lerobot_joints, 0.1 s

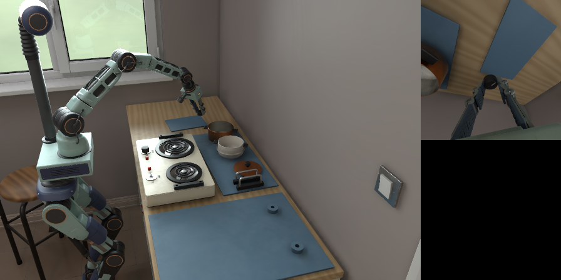R joints -24 48 0 71 15 35 -29, 688 337 105, 35 32 -88, -68 74 0, 34. Torso joints 353. Base. Camera 268 -1572 1009, 21 84 -49, 97 -25 0
{"j1.pos": -24.0, "j2.pos": 48.1, "j3.pos": -0.1, "j4.pos": 71.1, "j5.pos": 15.1, "j6.pos": 35.0, "j7.pos": -29.1, "grip.pos": 24, "t1.pos": 352.7, "forward.pos": 0.0, "left.pos": 0.0, "turn_left.pos": 0.0}

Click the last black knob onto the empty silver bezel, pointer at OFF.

{"j1.pos": -27.7, "j2.pos": 42.4, "j3.pos": -5.6, "j4.pos": 80.1, "j5.pos": 15.0, "j6.pos": 30.5, "j7.pos": -19.7, "grip.pos": 16, "t1.pos": 352.6, "forward.pos": 0.0, "left.pos": -0.1, "turn_left.pos": 0.0}
